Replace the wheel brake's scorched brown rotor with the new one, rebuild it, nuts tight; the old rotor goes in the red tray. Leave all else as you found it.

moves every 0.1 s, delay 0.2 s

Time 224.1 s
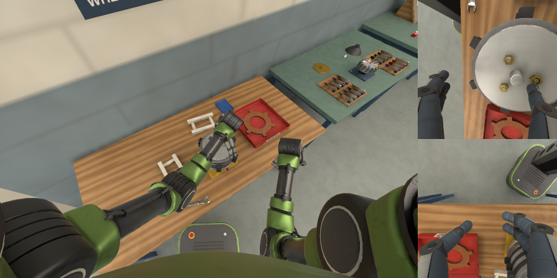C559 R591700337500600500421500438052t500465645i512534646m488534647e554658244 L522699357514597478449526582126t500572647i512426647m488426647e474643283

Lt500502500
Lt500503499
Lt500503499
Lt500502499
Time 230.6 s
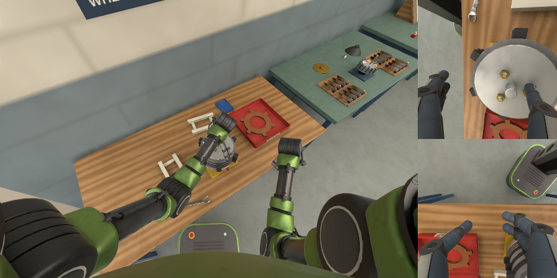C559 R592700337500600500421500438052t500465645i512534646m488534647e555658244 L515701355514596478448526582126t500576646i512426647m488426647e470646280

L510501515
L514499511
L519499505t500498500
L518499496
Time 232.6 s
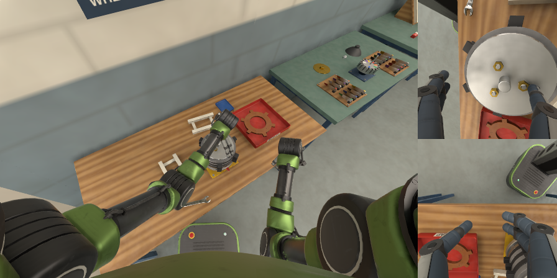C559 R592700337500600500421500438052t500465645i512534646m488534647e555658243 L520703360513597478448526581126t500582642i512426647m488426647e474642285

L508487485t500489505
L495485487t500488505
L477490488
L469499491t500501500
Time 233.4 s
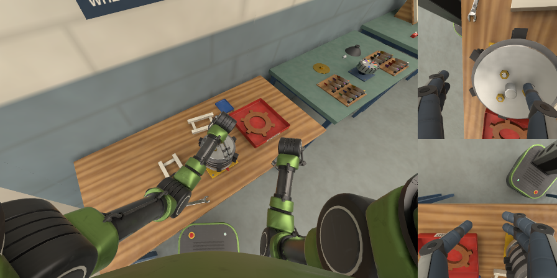C559 R592700337500600500421500438052t500465645i512534646m488534647e555658244 L515702356514596478448526582126t500574646i512426647m488426647e470646280

L510501514
L515499511
L519499505
L520499498
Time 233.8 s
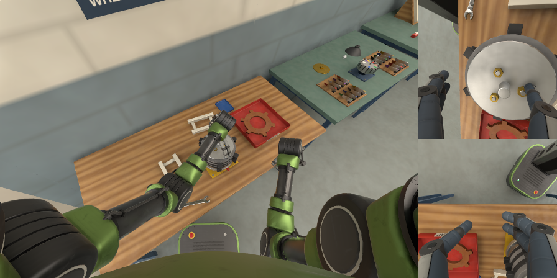C559 R592700338500600500421500438052t500465645i512534646m488534647e556658245 L517703360513597478447526580126t500579644i512426647m488426647e473643285

L517500488
L512496485t500492503
L508488485t500490505
L504485489t500489505
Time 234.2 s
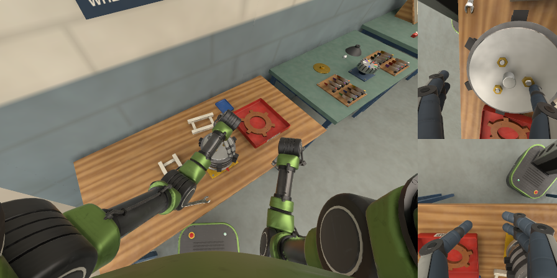C559 R592700337500600500421500438052t500465645i512534646m488534647e555658243 L521702358513597479448525582126t500581643i512426647m488426647e474642284

hold
Lt500500499
Lt500503499
Lt500504499
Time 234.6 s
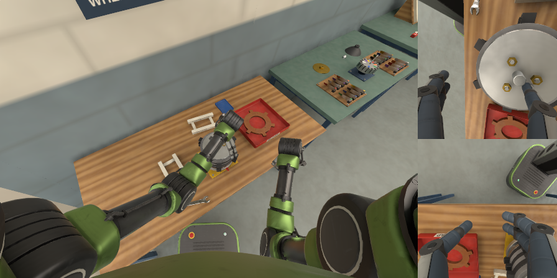C559 R592700337500600500421500438052t500465645i512534646m488534647e555658244 L522698357514597478448526582126t500572647i512426647m488426647e474643284

Lt500502499
hold
hold
hold
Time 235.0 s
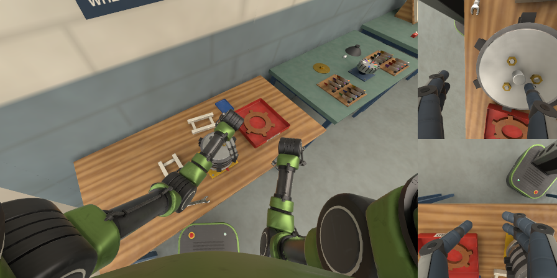C559 R592700337500600500421500438052t500465645i512534646m488534647e555658244 L522698357514597478448526582126t500575645i512426647m488426647e474643283

hold
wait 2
L499499499
hold
hold
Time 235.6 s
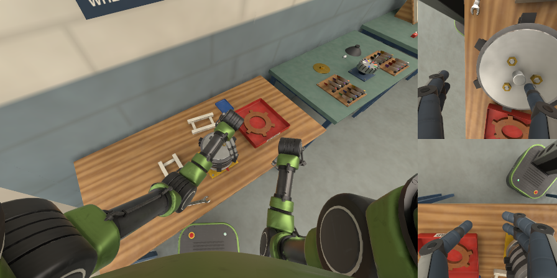C559 R592700337500600500421500438052t500465645i512534646m488534647e555658244 L522698357514597478448526582126t500575645i512426647m488426647e474643284

L499492499t500495500i500504500m500504500
L497485498500498500500t500487500i500512500m500512500
L490481491501489500500t500487500i500512500
L481483482501477501500t500488500i500511499m500510499
L471494471502463502500t500488500i500511500m500510500
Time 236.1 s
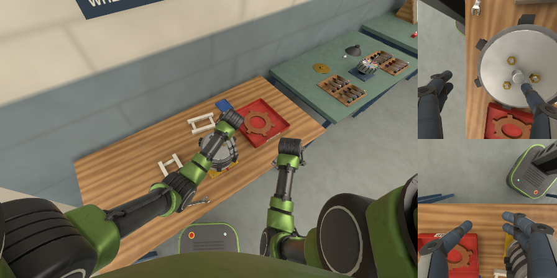C559 R592700337500600500421500438052t500465645i512534646m488534647e555658244 L521694356515597479444526579107t500562645i512438647m488437647e474643283

L465504465502454502500t500488500i500511500m500511500
L462513463503448502500t500488500i500512500m500512500
L462516467504447500500t500488495i500512498m500511499
L465518476508447497500t500488490i500512493m500511494
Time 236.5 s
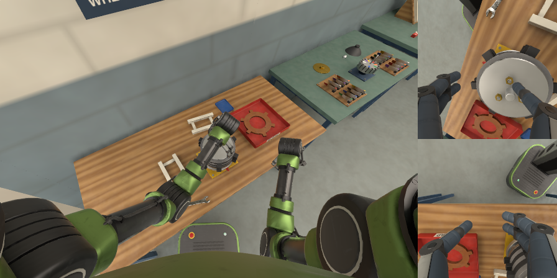C559 R592700337500600500421500438052t500465645i512534646m488534647e555658244 L513695347521597489416523550084t500550646i512449647m488449647e467649274

L470519485511447493500t500487485i500513487m500512489
L473519490512448490500t500494492i500511486m500512485
L475518491511448487500t500496493i500504493m500504493
L474517488508447486500t500498497i500502496m500504494
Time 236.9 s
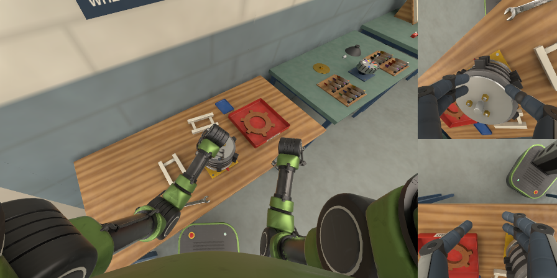C559 R592700337500600500421500438052t500465645i512534646m488534647e555658244 L503701342526596512404527498052t500535633i512467635m488465636e459654263

L473516485505447485500t500496498i500501500m500501501
L471516481501446485500t500499499i500501499m500502498
L469516477498446486500t500497499i500502500m500502500
L466517473494446487500t500501500i500500499m500501498
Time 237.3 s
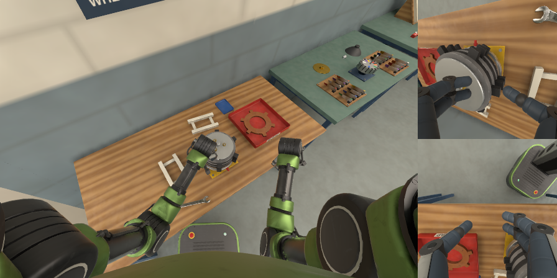C559 R592700337500600500421500438052t500465645i512534646m488534647e555658244 L495706338527590535425543450047t500532630i512468632m488468633e451657252

L463517468491447488500t500501500
L458518462488447490500
L455518456486448491500
L452519450484448493500
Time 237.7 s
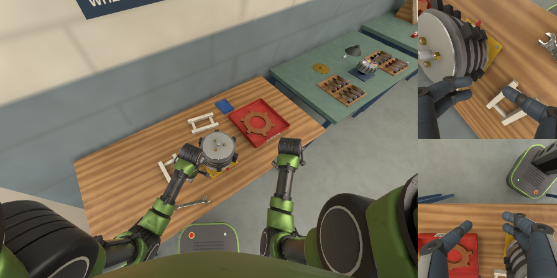C559 R592700338500600500421500438052t500465645i512534646m488534647e555658244 L484712329517590541472544415046t500532630i512469631m488469631e445658242

L450521444482449495500
L449524438480451497500
L450529433478454499500
L455537432478459499500
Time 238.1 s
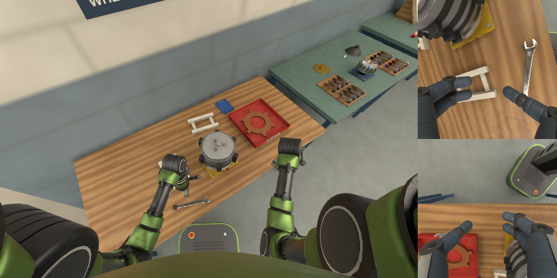C559 R592700338500600500421500438052t500465645i512534646m488534647e555658245 L466720310501596527532525409047t500533630i512469631m488469631e442657229

L461546436480465499500
L472555452486473499500
L482559470492482500500
L491551486497490500500
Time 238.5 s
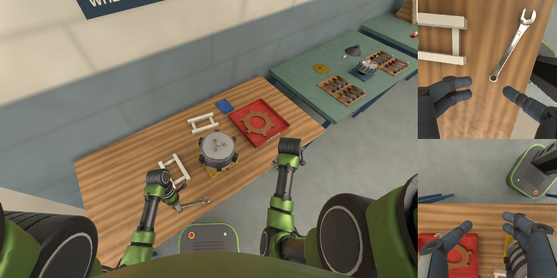C559 R592700338500600500421500438052t500465645i512534646m488534647e555658245 L455732293497600507562508422047t500533630i512469631m488469631e445655219

L496538495
L499521498
hold
L500503499
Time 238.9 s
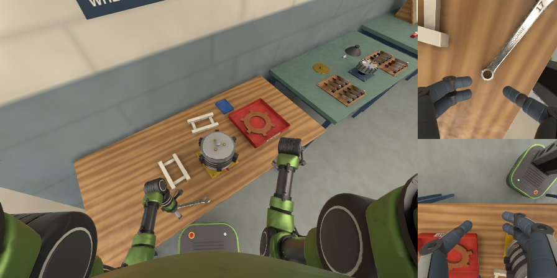C559 R592700338500600500421500438052t500465645i512534646m488534647e555658245 L453746289496600504569505428047t500533630i512469631m488469631e446655220

hold
hold
hold
hold
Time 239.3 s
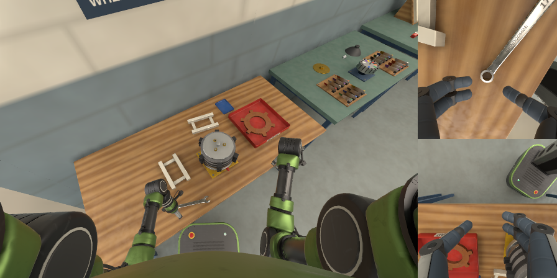C559 R592700338500600500421500438052t500465645i512534646m488534647e555658245 L453747289496600504569505428047t500533630i512469631m488469631e446655220

hold
L501500500
hold
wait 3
L500504501t500495500i500505500m500505500
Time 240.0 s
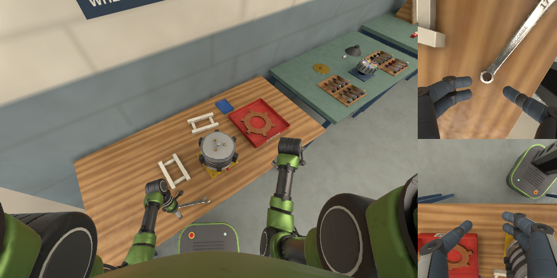C559 R592700338500600500421500438052t500465645i512534646m488534647e555658245 L453747289496600504569505428047t500533630i512469631m488469631e446655221

L501509502
L502518504500499500500t500495500i500505500m500505500
L502524504t500495500i500505500m500505500
L502524503t500495500i500505500m500505500
L501520502t500495500i500505500m500505500
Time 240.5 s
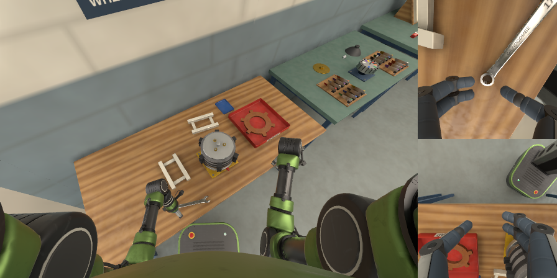C559 R592700338500600500421500438052t500465645i512534646m488534647e555658245 L453750290496600504569505428037t500528630i512473631m488474631e446656224

L500512500t500495500i500505500m500505500
Lt500495500i500505500m500505500
Lt500496501i500505500m500505500
Lt500496501i500505500m500505500
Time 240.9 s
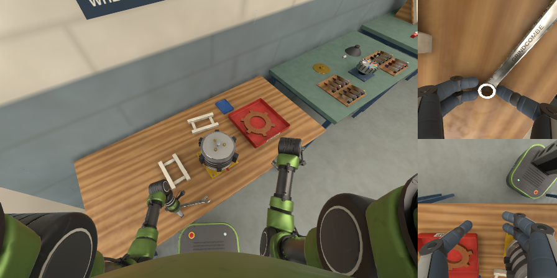C559 R592700338500600500421500438052t500465645i512534646m488534647e555658245 L454756291497600503570505428025t500522629i512479631m488480631e446657227

Lt500501501i500505500m500500499
Lt500502501i500502500m500499500
Lt500497499i500502498m500504498
Lt500492497i500505497m500507497
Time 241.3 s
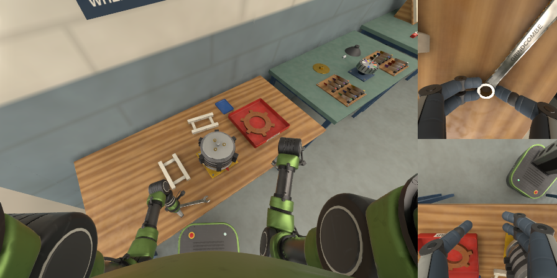C559 R592700338500600500421500438052t500465645i512534646m488534647e555658245 L454756291497600503570505428020t500520628i512484631m488482631e445657227

Lt500489495i500507496m500509496
hold
L499502500t500491496
hold
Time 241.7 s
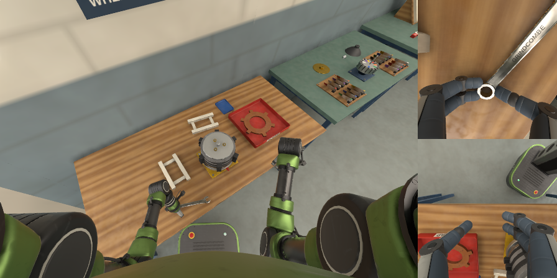C559 R592700338500600500421500438052t500465645i512534646m488534647e555658245 L454756291496600504570505429018t500518627i512485630m488483630e446657227

L496502502500503500500
L490502504500507500500t500491497
L480501509500514500500
L469501513500522500500
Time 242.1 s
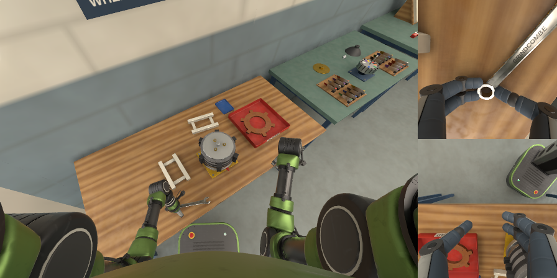C559 R592700338500600500421500438052t500465645i512534646m488534647e555658245 L452756292496600504567505426017t500518627i512485630m488483630e446657228

L461501516500528500500
L457500518500531500500
L456500518499533501500
L457500518499533501500
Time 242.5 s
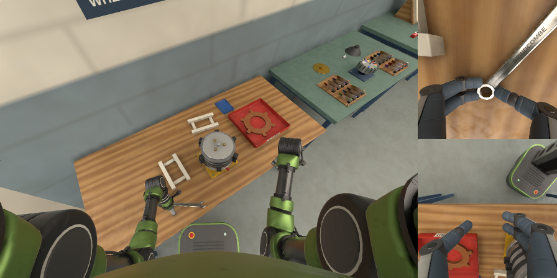C559 R592700338500600500421500438052t500465645i512534646m488534647e555658245 L443756296498600505547506412017t500518627i512485630m488482630e446658234

L459500519499534501500
L461499519500533500500
L463499519500534500500
L465499519500533500500
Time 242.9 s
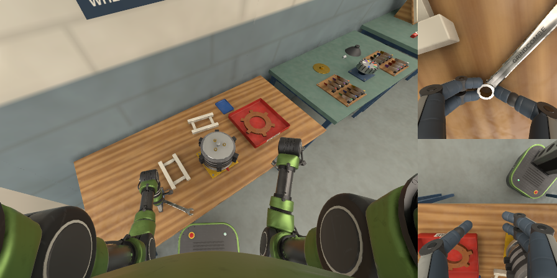C559 R592700338500600500421500438052t500465645i512534646m488534647e555658245 L430756302500600505512505401017t500518627i512484630m488482630e445658243

L467500519500533501500i500507496m500510495
L470500519500533501500
L472500519500533501500
L474500520500533501500
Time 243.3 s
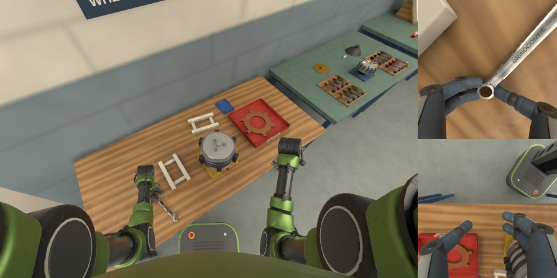C559 R592700338500600500421500438052t500465645i512534646m488534647e555658244 L420756308502600506476506403017t500518628i512484630m488482631e443658249

L476500520500533501500
L478500520500533501500
L481500520500533500500
L483500520500533500500
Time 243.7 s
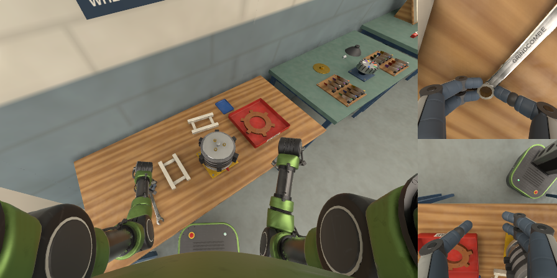C559 R592700338500600500421500438052t500465645i512534646m488534647e555658244 L411756316503600504440506420017t500518628i512484630m488482631e441657254

L485500520500533500500
L487500521500533501500
L489500520500533501500
L491500521500533501500
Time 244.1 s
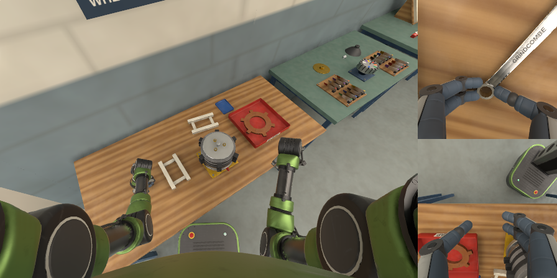C559 R592700338500600500421500438052t500465645i512534646m488534647e555658244 L407756321505600503418506443017t500518628i512484630m488482631e440656258

L493500521500533500500
L495500521500533500500
L497500520500533500500
L499500521501533500500
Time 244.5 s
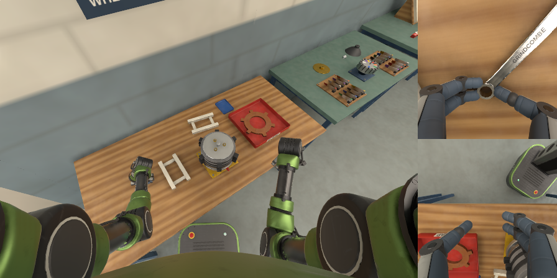C559 R592700338500600500421500438052t500465645i512534646m488534647e555658244 L404756328505600501403505476017t500518628i512484630m488482631e440656260

L502500521501533500500
L504500521501533500500
L506500521500533500500
L507500521500533500500
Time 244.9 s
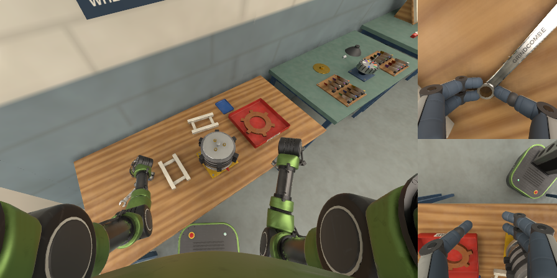C559 R592700338500600500421500438052t500465645i512534646m488534647e555658244 L405756335506600499401506512017t500518628i512484630m488482631e440656261

L509500521500533500500
L511500521501533500500
L513498521501531499500
L515494520502528498500
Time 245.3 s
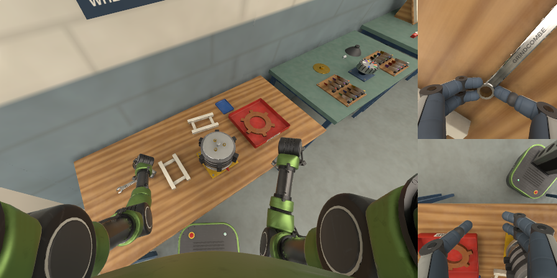C559 R592700338500600500421500438052t500465645i512534646m488534647e555658244 L408756342505600496414506551017t500518628i512484630m488482631e440655263

L516488517502522497500
L517480512502513495500
L519477508502506493500
L522477506502502493500
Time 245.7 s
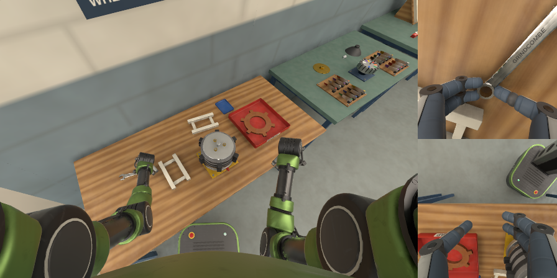C559 R592700337500600500421500438052t500465645i512534646m488534647e555658244 L412753347507600497427507568017t500518628i512485630m488482631e440655263

L525482505502501494500
L527488507
L528495507
L528499507500500500500
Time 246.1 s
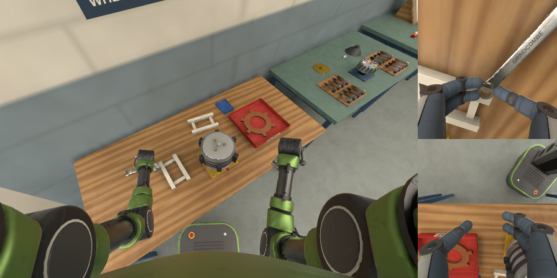C559 R592700337500600500421500438052t500465645i512534646m488534647e555658244 L421747350513599499429510570017t500518628i512485630m488482631e441656260

L524503506500500501500
L517507504500500502500
L509508502500500502500
hold
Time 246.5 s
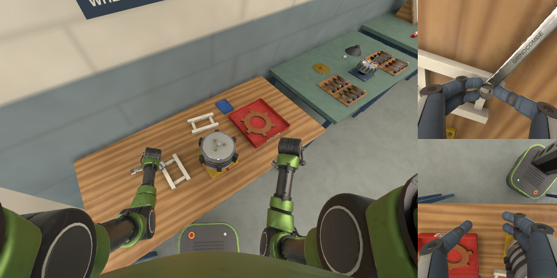C559 R592700337500600500421500438052t500465645i512534646m488534647e555658244 L427748352513599498429510570017t500518628i512485630m488482631e443656262

hold
hold
hold
Lt500496498i500503498m500506497
Lt500500501i500501500m500501500
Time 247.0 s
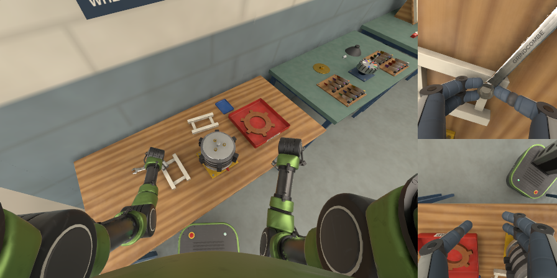C559 R592700337500600500421500438052t500465645i512534646m488534647e555658244 L428749352511599498429509570017t500518628i512485630m488482631e443655263

Lt500502500i500499500m500499500
Lt500503500i500497500m500497500
Lt500504500i500496500m500496500
Lt500508500i500489500m500491500
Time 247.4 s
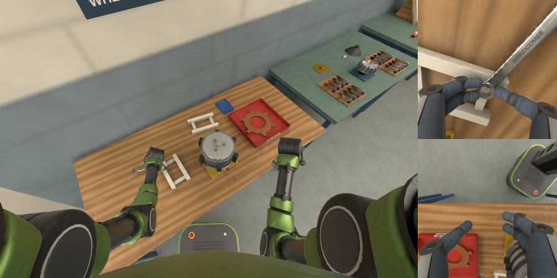C559 R592700337500600500421500438052t500465645i512534646m488534647e555658244 L428749352511599498429509570021t500520628i512483630m488481631e443655263

Lt500514501i500487500m500490500
Lt500515502
Lt500514502
L499501499499499500500t500511502
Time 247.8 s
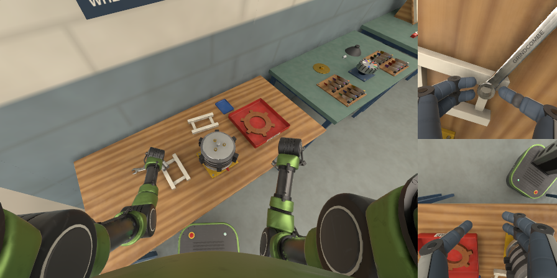C559 R592700338500600500421500438052t500465645i512534646m488534647e555658244 L428749352511599499429509570043t500531628i512471630m488471631e443655263

L499501499
R499498500 L499500499t500503502
L500495499500500500500t500498501
R500497499 L500488499t500496500
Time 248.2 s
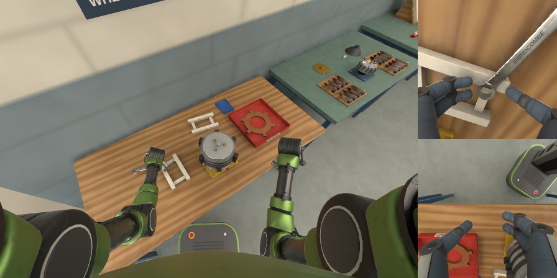C559 R592700337500600500421500438052t500465645i512534646m488534647e555658244 L428749352511599498429510569051t500538630i512469630m488470631e443655263

R500497498 L499482497501495500500t500495500
R500496498 L497478495500486500500t500496499
R500496498 L495481493500474500500
R500496499 L493487490501462500500
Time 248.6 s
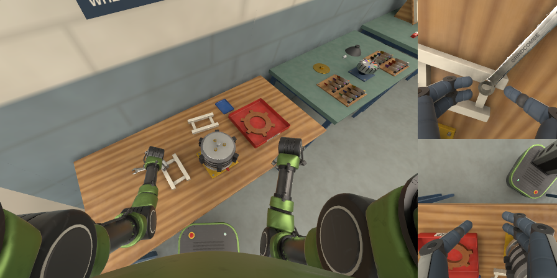C559 R592699337500600500421500438052t500465645i512534646m488534647e555658244 L428744351511599499423509564046t500533630i512469630m488470631e443656261

R500495500 L491494488501454501500t500499500
R500495500 L490497487501449501500
R500494499 L489498487501447501500
R500493499 L489498487501447501500
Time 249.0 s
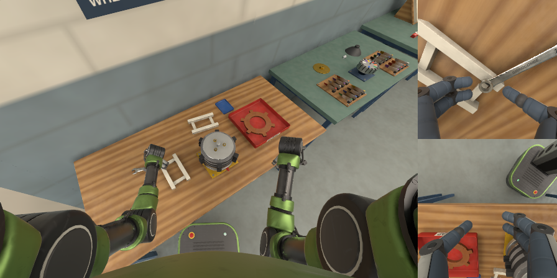C559 R592698338500600500421500438052t500465645i512534646m488534647e555658245 L426742348511599504404509527045t500532629i512469630m488470631e444656260

R500493499 L490498487500447501500
R500492499 L490498487500447501500
R500493499 L490498487500446501500
R500492499 L490499486500446502500
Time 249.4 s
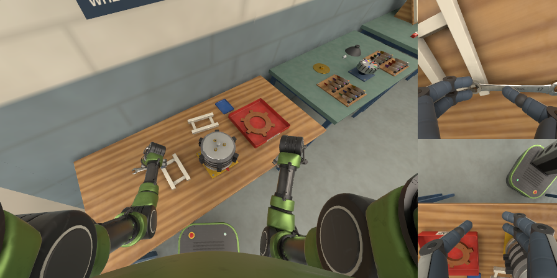C559 R592696338500600500421500438052t500465645i512534646m488534647e555658245 L422742344505599511407508463045t500532629i512469630m488470631e443655263

R502493499500501500500 L490498487500447502500
R504495499 L490498487499447502500
R506498499500502500500 L490498487499447501500
R508501499500502500500 L489498487499447501500
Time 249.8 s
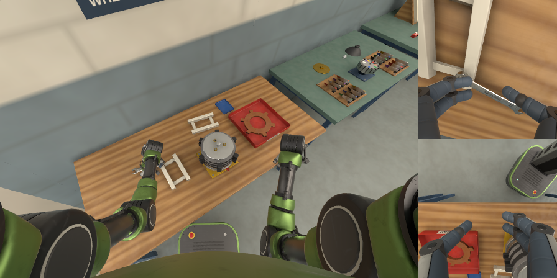C559 R593694338500600500421500439052t500465645i512534646m488534647e556658246 L419742340496599511443507418045t500532629i512469630m488470631e442654268

R509503499500502500500 L490499486499447501500
R509504499500502500500 L489498487499447501500
R509504499500502500500 L490499487499447501500
R509504499500503500500 L490498487499447501500
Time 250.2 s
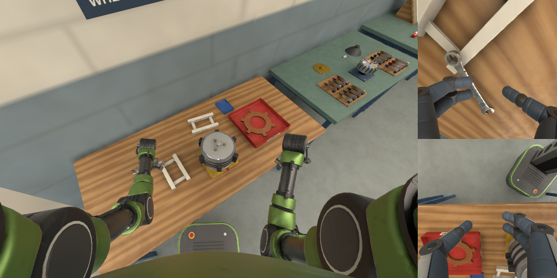C559 R595695338500600500420500440052t500465645i512534646m488534647e556658246 L416741337491599507491506401045t500532629i512469630m488470631e439653271

R509503499 L490498487499447500500
R508503499500502500500 L489498487499447500500
R507503499500502500500 L489499487499447500500
R507503499 L489499487499447500500
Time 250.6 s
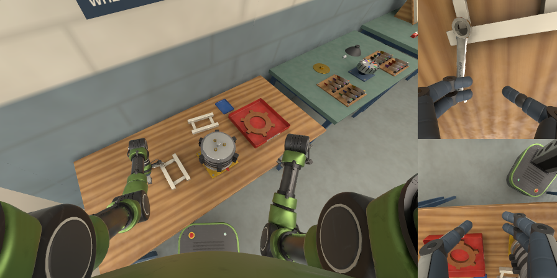C559 R598696338500600500418500443052t500465645i512534646m488534647e556658247 L413741333488599500547506412045t500532629i512469630m488470631e436652272

R507503499500502500500 L489499487499447500500
R507503499 L489498487499447500500
R506503499 L489498487499447500500
R505503499500501500500 L490499486499447500500
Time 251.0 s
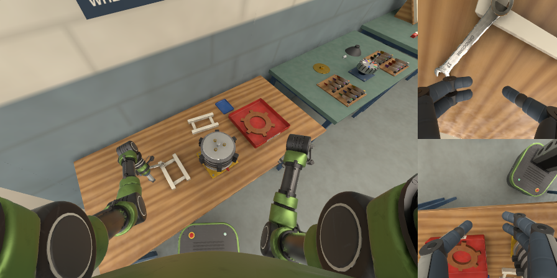C559 R600697338500600499417499444052t500465645i512534646m488534647e557658248 L409741329490599492588505452045t500532629i512469630m488470631e433653268

R504503499 L490498487499446500500
R503503499 L490499486500446499500
R503503499501501500500 L489498487500447499500
R502503499 L489499486500447499500
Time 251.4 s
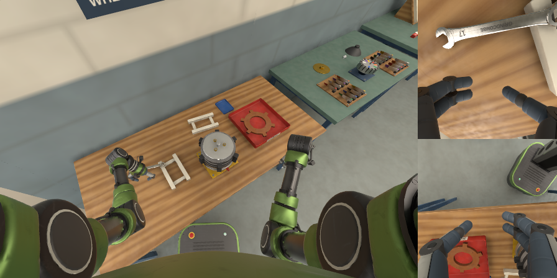C559 R601698338500600499417499445052t500465645i512534646m488534647e557658249 L406740325496599487599505509045t500532629i512469630m488470631e433655261

R502503499 L489498487500447499500
R501503499 L490498487500447499500
L490498486500447499500
R500502499 L490499486500447500500
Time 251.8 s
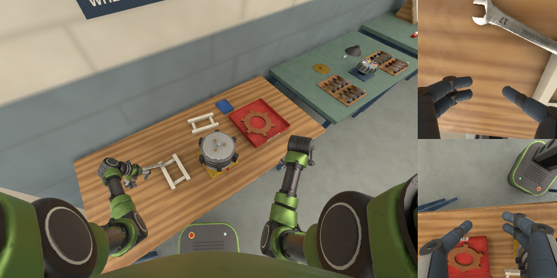C559 R602699338500600500416500446052t500465645i512534646m488534647e557658249 L402740321505599487578504563045t500532629i512469630m488470631e437657253

L490499486500447500500
R500501499 L490499486501447500500
L490499487501449500500
L490499487501452500500
